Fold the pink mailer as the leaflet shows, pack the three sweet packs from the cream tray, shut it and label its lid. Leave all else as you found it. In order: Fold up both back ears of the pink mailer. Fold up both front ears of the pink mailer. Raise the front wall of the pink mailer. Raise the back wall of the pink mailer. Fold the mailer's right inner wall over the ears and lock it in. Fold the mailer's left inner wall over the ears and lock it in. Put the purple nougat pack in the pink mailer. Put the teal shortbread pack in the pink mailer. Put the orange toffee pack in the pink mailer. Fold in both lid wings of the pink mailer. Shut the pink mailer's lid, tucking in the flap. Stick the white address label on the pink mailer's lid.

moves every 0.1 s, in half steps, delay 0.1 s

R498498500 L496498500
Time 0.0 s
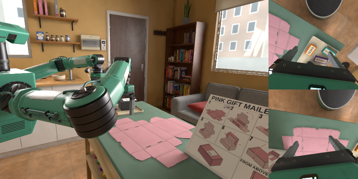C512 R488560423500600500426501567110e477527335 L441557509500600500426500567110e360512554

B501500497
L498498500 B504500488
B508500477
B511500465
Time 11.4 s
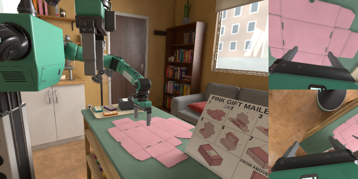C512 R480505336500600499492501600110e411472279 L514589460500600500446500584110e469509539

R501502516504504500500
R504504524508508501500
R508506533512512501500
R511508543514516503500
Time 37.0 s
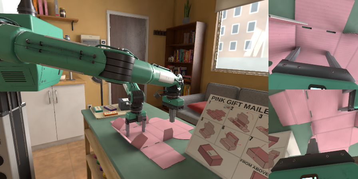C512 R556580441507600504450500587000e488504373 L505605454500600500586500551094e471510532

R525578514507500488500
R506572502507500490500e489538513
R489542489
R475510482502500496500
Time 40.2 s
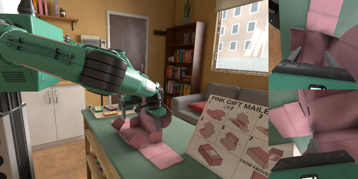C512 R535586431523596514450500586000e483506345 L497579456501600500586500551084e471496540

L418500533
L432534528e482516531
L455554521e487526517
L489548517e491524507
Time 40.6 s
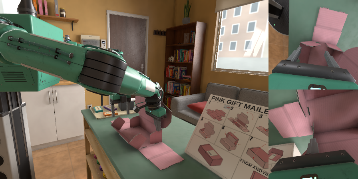C512 R535586431523596514450500586000e483506345 L482582463501600500586500551084e467496549

L517530517e496512504
L529512518
L533500518
L537504522
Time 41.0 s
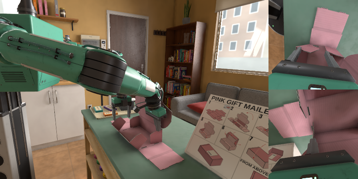C512 R535586431523596514450500586000e483506345 L485586466499600499586501550085e465499551

L537508522
L533514520
L529518518
L519524513
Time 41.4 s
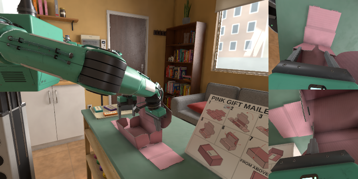C512 R535586431523596514450500586000e483506345 L492586470499600499586502550084e464498553

L511526511502500496491
L506526506
L500524504504500496483
hold
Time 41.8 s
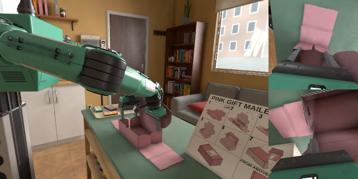C512 R535586431523596514450500586000e483506345 L495587472499600498586502550083e464499554

hold
hold
L494520500
hold
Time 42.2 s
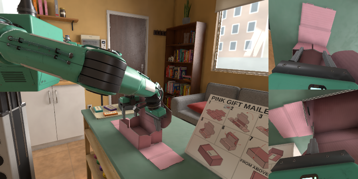C512 R535586431523596514450500586000e483506345 L496587472502600500586499550069e464498554

hold
hold
R493490478
R491462453498502506500
R497456422495504510500
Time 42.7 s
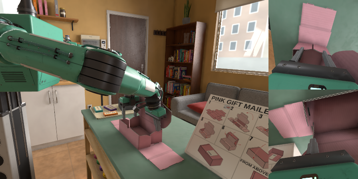C512 R534585429522597513450500586000e482505343 L496588472501600499586499550068e464499554

R497476400491506517500e481472447
R507498392491508519500
R521512395491510519500 L492518499500500502500
R536528402489510521500
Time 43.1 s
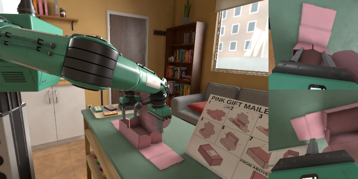C512 R534580409513599507454499589000e478500332 L496588472501600500586499550068e464498554

R548542415491508519500
R547562431493504512500e506528526
R540576446e504536528
R522580469e502542528
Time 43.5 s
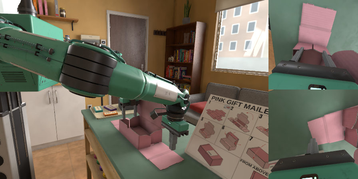C512 R544589390500600501459499591000e478504333 L496588472501600499586500550068e464498554

R507574490500500498500e500540526
R495548508
R491520515
R489504521
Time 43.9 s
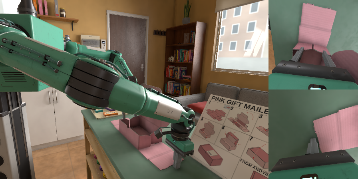C512 R547604386499600500459499591000e478511337 L496588472501600499586500550068e464498554

R484504525500500502500
R487500519493500514500
R489494519488500527500
R491490519492498536500
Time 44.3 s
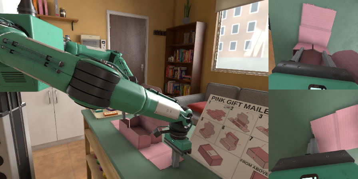C512 R546604387497600497460501591000e479512340 L496588472501600500586499550068e464498554

R491486519502496536500
R491486521518488529500
R491484521533480522500
R491482519539482515500
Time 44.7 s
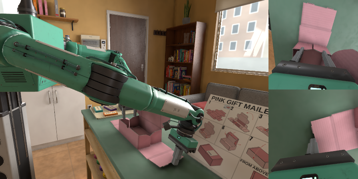C512 R545602388474597496456492589000e483514352 L496587472500600500586500551066e464498554

R491480521540488507500
R488476523532498498500e487498461
R484472527523508491500
R480468533515512489500
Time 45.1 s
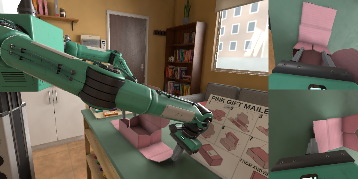C512 R544598390469594517449469580000e481515347 L496588472500600500586500551066e464498554

R478464537511512489500
R477458539511510489500
R475454540510506493500
R473454542512502499500
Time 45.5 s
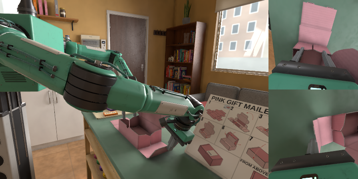C512 R541589397480594528453466581000e477512334 L496588472501600500586500551066e464498554

R473454546512500505528e498490494
R475462540512500507500e504492502
R480472537513500509540
R480484533513500509531
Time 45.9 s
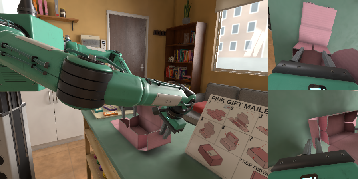C512 R535580406480591536454458578025e476509331 L495588472500600499586500551067e464498554

R480494535512500507535 L496518500
R478500535512500507500
R480502533512500507500
R487504521
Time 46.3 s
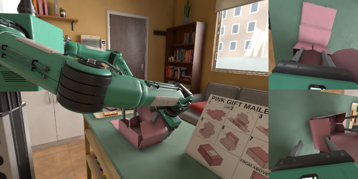C512 R531578413475586545457449574078e475512332 L496588472501600500586500551066e464498554

R495502508
R500500500500500500500
R500500500
hold
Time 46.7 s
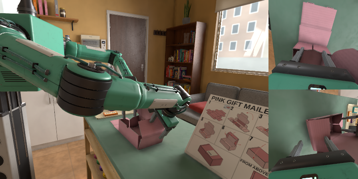C512 R529578416473584547458446572078e475514332 L496588472501600500586500551066e464498554

hold
hold
R498502500
hold
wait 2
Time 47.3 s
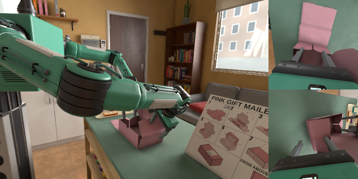C512 R529578416473584547458445572078e475514332 L496588472501600500586500551066e464498554

R489508517504500502500
R480514533506500504507
R477520539506500504500
R480520537506500504489e503516518
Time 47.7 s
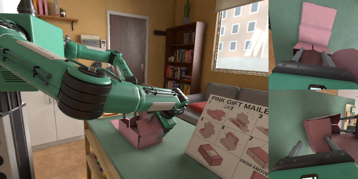C512 R527581420471582550459442571085e475516333 L496588472501600500586500551066e464498554

R480522535504500502500e505512518
R480522533498500498483
R482524527488500493500
R487524521477500484497
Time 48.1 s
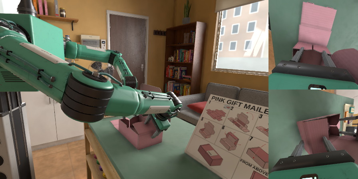C512 R523585428471581551460442570068e475518336 L496588472501600500586499551067e464498554

R493528514470504472500
R500532504470506464490
R502536498477508460500
R504536500485508461490
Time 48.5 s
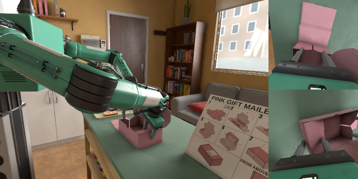C512 R522591429492594533452467582056e477514338 L496588472501600500586499550067e464498553

R508534497488506463488
R506532496490504465488
R508528495492504465500
R506522496492502467494
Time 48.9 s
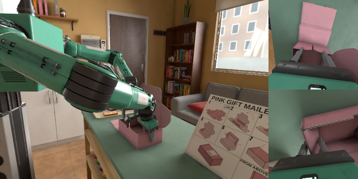C512 R524597428520595524450489586036e477513337 L496588472501600500586500550067e464498553

R506516496496502476500e496510500
R506510496499502482488e496508498
R509506491503500486500
R509502491507500488490
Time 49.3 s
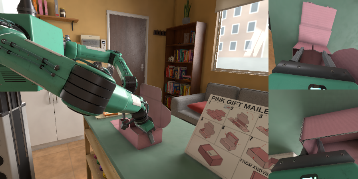C512 R525599427537590522450500586023e476515336 L496588472501600500586500550067e464498554

R509498487505502492490
R511492485500500498491
R511492485498500500491
R509494489498502500493
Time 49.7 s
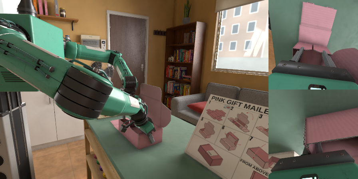C512 R526598426540588525449499586013e475516333 L496587472501600499586500551067e464499554

R507498490498502498494
R505498490498502498494
R505496490498502500495
R505496492498502500495
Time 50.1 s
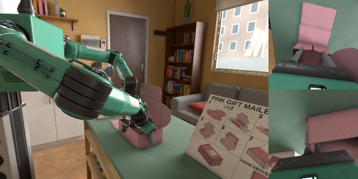C512 R526598426541588525449499586010e474516333 L496587472501600499586500550067e464499554

R505496492498502500495
R505496492500500500500
hold
hold
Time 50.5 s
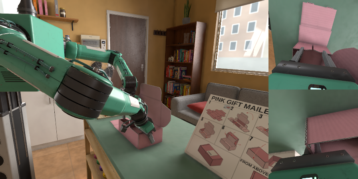C512 R526598426541588524449500586009e474515333 L496587472501600499586500550067e464498554

hold
hold
R506500496502502494510
R508502501503500488504
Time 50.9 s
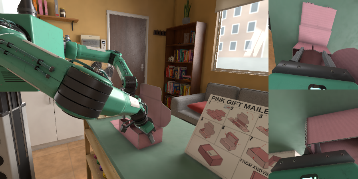C512 R526598426541588524449501586008e475515333 L496587472501600499586500550067e464498554

R512502499497500482500
R512500495491500479500
R510502493493500486500
R508508495497502492500
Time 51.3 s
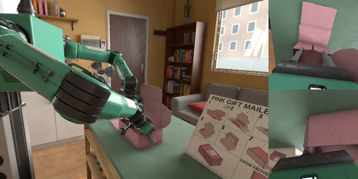C512 R527598426551583522449508586014e473518333 L496588472501600499586500550067e464499553

R506518494
R506528494500502498500 L494518502
R504536494 L496510498
R504544494500502498500e497520510 L499504492
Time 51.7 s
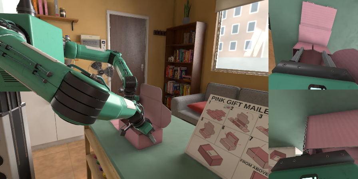C512 R527599426552583523449508586014e473519333 L496587472501600499586499550067e464499553

R504544496500502498500 L501500490
R504540496500500498509
R506540496 L504502496
hold
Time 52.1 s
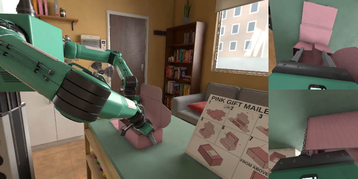C512 R527600426549584521449508586024e474518334 L496587471500600499587500550067e465499552

hold
hold
hold
R504512498508502501489 L502504498
R502492500510502507500 L502508498
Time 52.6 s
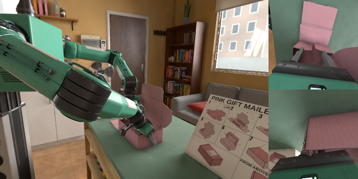C512 R527600426548585521449507586023e474518334 L496587471500600500586500550067e465499552

R510488495503502492500
R512492493495500480500
R506498494495500484500
R504502494
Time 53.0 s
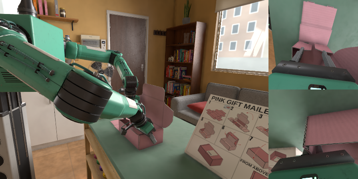C512 R528598425551584522449508586015e474518333 L497587471500600500586500550066e465499552

R502504494498500496497 L496506502
R502508494 L496502500
R502516494500502498500 L496502500
R502526494
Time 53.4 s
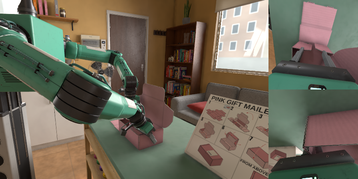C512 R528598426552583522449509586014e474518333 L496587471500600499586500550067e465499552

R500536494500502498500
R500542494e495520510
R500540496
R502538496502500496510
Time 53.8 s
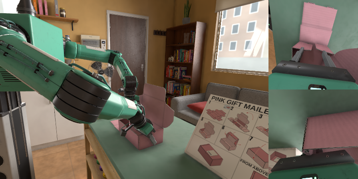C512 R528600425550584521450508586015e474518334 L496587471500600499586500550067e465498552

R502538496502500494509
hold
hold
hold
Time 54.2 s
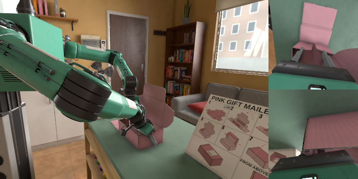C512 R528600425549585520450508586024e474518334 L496587471500600499586500550066e465498552

hold
R502526502512500497476 L489474513500496500497
R500518504520500499500 L478448531500486500481e482464537
R502516504516500495500 L469456542500458500500
L463482548500432500482
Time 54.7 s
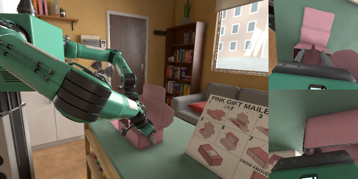C512 R527600426546585525450501587010e474518333 L494581474500600499584500554048e463495557

L461496550500420500500
R504518500505500490500 L463502552500416500482e459506547
L467508552500416502500e459506543
L469514550500416502488
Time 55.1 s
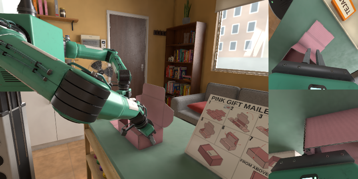C512 R527600426545585527450500586009e473517332 L485579485501600500541500591012e454495568

L473520550500416500500
L475524550500418500500
L475526552500418500500e454516535
L475530552500422500500e454512533
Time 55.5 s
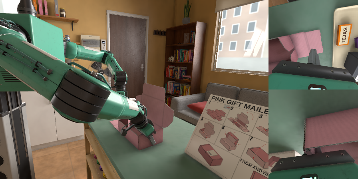C512 R527600426545585527450500586009e473517332 L479583496500600500479500598000e443499577

L474548554500446500500
L475570552500476500500
L484580533500492500500
L495574510
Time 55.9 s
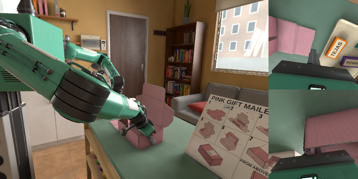C512 R527600426545585527450500586009e473517332 L474594508500600500441500581000e433503584

L503548492
L507522484
L511506483e523502483
L511502481500500502500
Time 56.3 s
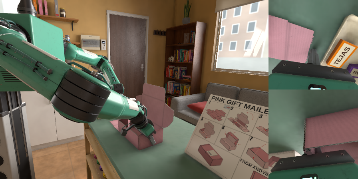C512 R527600426545585527450500586009e473517332 L474605508500600500441500580000e434508582

L507498486493500514500
L507494488482500523500
L507490488472502522500
L507486488467504516500
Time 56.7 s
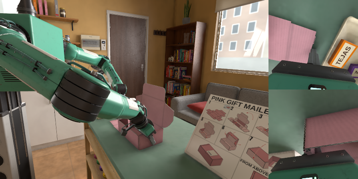C512 R527600426545585526450500586009e473517332 L474605507490599495441498580000e436508580

L507482488466512502500
L507482488467520484500
L507478486472518472500
L507476486476512468500
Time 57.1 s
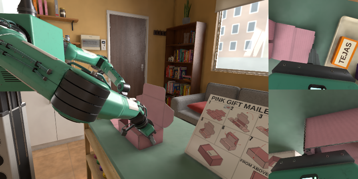C512 R527600426545585527450500586009e473517332 L475602507486596474449515584000e430507585

L509472481486502471500
L512468475498492476500
L516462469503488480500
L518458463503488484500
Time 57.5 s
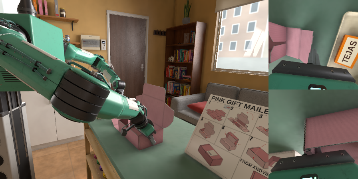C512 R527600426545585527450500586009e473517332 L477597504505594466455533583000e422506589

L519456459503490488500e521494491
L521454457503494488500e527488492
L525452454497498490500
L525452452491500491528
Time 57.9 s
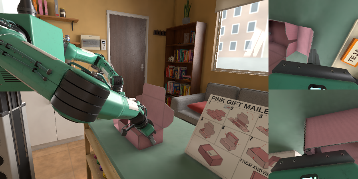C512 R527600426545585527449500586009e473518332 L481587497517594469453535581000e425504588

L523462457488500493500
L520472463486500493540
L518482465486500493531
L518490465488500493535
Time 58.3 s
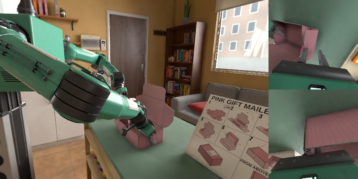C512 R527600426545585527449500586009e473517332 L486579488523590462455544577043e429504586

L520502463488500493500
L520508463488500493500
L511506479
L503502492498502498500
